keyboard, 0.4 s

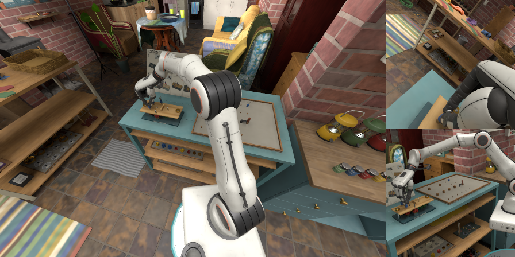R -275 525 617, -9 100 1, -99 -9 11, 0, tips 21 57 176, 23 76 179, 9 64 89, -14 61 79, -31 59 72. Base. Head -6 51. Camera 645, 0 78 62, 100 0 0

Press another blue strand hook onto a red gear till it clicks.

> f7 thumb -2 -1 1
